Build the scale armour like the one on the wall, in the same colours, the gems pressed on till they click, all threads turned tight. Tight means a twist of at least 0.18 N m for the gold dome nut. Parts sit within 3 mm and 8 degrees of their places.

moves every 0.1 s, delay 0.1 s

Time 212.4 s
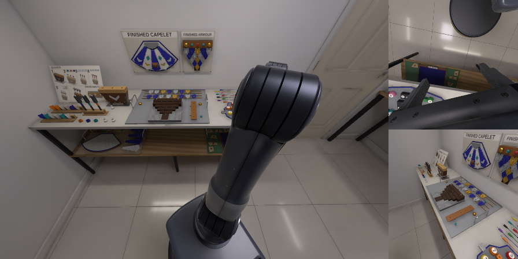C547 R569608359501600500413501451110e529531287

hold
B502501498
B508504494
B516508489
B525512484
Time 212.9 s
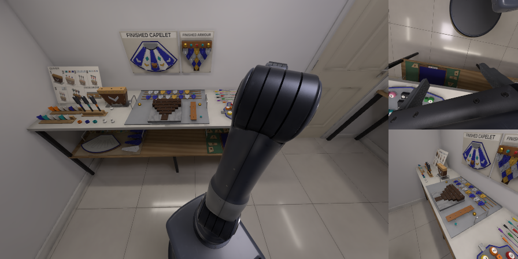C547 R569608360501600500413501451110e530531287

B533516479
B540519473
B545521469
B551523466
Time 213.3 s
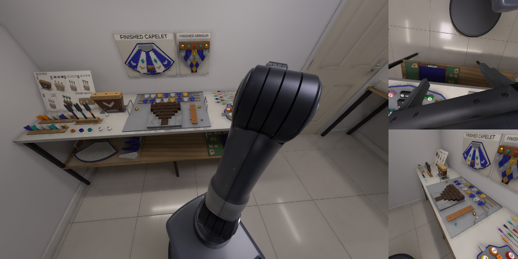C547 R569608360501600500413501451110e531531286

B555525464
B558527461
B561528459
B563529458
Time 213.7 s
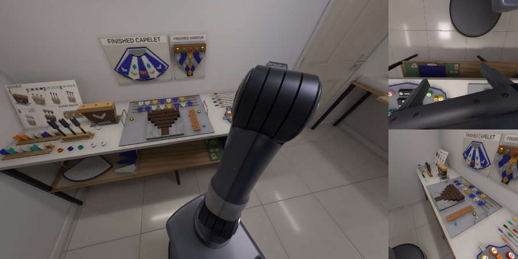C547 R569608359501600500413501451110e532531286

B562528458
B561527459
B559527460
B556526462
